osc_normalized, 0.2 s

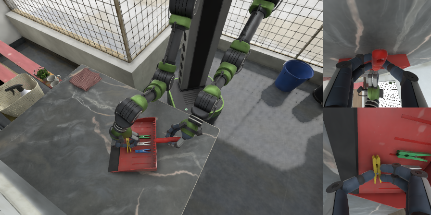R 580 -610 14, 20 9 -98, -7 99 7, 10, tips 0 -13 128, 12 14 130, -12 13 130. L 607 -417 50, 0 -66 -75, 97 -19 17, 17, tips 0 17 145, 12 -18 146, -12 -16 146. Camera 874 -507 767, -52 11 -84, 22 98 -1

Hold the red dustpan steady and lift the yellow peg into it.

[0.001, 0.004, -0.019, 0.000, 0.000, 0.000, 1.00, 0.000, 0.000, 0.000, 0.000, 0.000, 0.000, 0.000, 0.000, 0.000, 0.000, 0.000, 0.000, 0.000, 0.000, 0.000, 0.97, 0.000, 0.000, 0.000, 0.000, 0.000, 0.000, 0.000, 0.000, 0.000]
